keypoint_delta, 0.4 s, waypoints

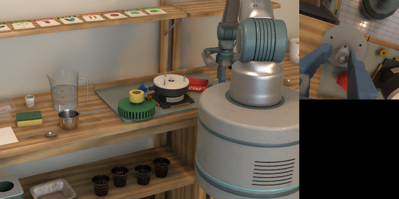R 323 813 1968, -1 100 0, -90 0 -43, 47. Base. Camera 867, 1 41 91, 100 -2 0

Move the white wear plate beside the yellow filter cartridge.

R495499497497501499505501503 B500500500
